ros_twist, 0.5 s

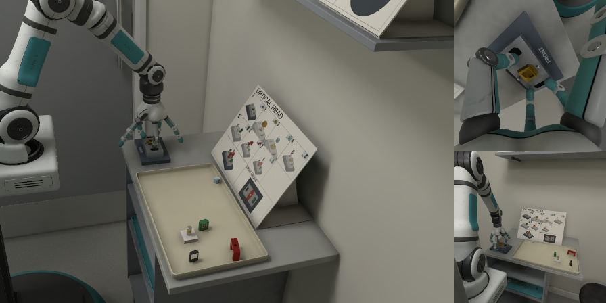R 485 146 904, 2 -1 -100, 1 100 -1, 62, tips 0 -43 146, 113 -36 129, 21 30 144, -22 31 145, -95 -31 142. Base. Camera 163 -1301 1808, 33 78 -53, 94 -33 10

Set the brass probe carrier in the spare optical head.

twist: {linear: {x: 0.014, y: -0.020, z: 0.060}, angular: {x: 0.05, y: -0.13, z: -0.13}}
gripper: {position: 0.050}
thumb: {thumb_x: 0.000, thumb_y: 0.038, thumb_z: -0.005}
index: {index_x: -0.003, index_y: 0.001, index_z: 0.003}
middle: {middle_x: -0.019, middle_y: -0.026, middle_z: -0.002}
ring: {ring_x: 0.019, ring_y: -0.025, ring_z: -0.001}
little: {little_x: -0.015, little_y: -0.004, little_z: -0.010}
cmd_vel: {linear: {x: 0.000, y: 0.000}, angular: {z: 0.000}}
